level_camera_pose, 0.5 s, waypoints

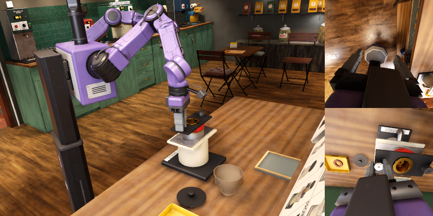R 32 431 874, 0 100 0, 37 0 93, 25. L 43 380 1589, 0 100 0, 52 0 -85, 94. Base. Camera 633, -3 38 93, 100 8 0
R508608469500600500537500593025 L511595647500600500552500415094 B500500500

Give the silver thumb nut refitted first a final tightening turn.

R508608469500600500537500593037
